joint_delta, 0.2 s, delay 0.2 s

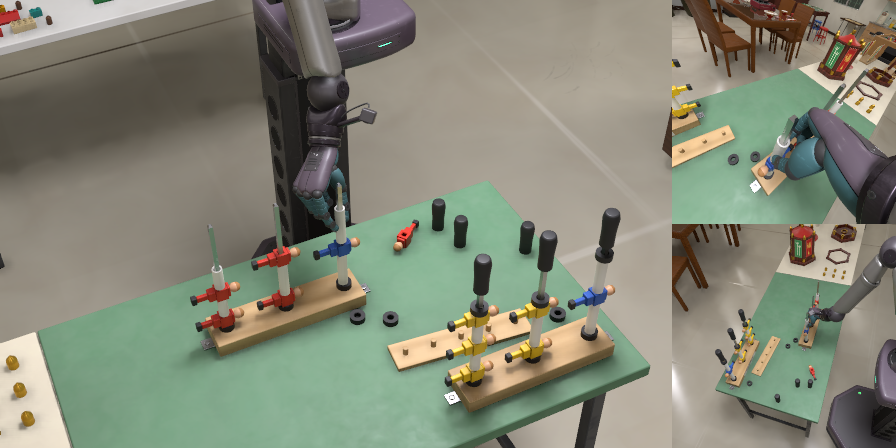R joints 43 41 22 122 33 -29 1, 509 -184 200, 34 19 -92, 50 -87 1, 7, tips 16 30 124, 16 60 126, 7 45 63, -10 43 56, -22 41 51. Torso joints 804. Base. Camera 1781 -709 1464, -68 28 -68, 41 91 -4

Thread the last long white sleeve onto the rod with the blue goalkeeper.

R500506500499497496502514t499492499i499510499m500499505r500499504l500498504 B500500500
